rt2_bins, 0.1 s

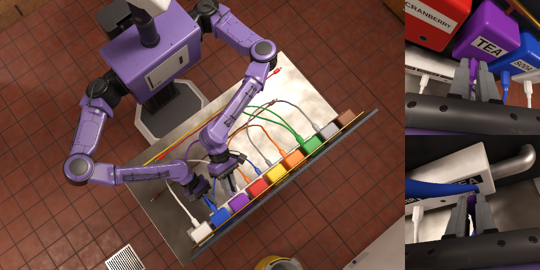R 619 -193 113, 82 8 -57, -4 -98 -19, 15. L 624 -117 275, 81 -29 -52, -5 -90 42, 15. Base. Camera 594 -211 1345, -17 13 -98, 64 77 -1

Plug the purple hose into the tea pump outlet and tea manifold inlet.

0 134 128 128 128 127 128 254 128 128 128 128 128 128 254 128 128 128
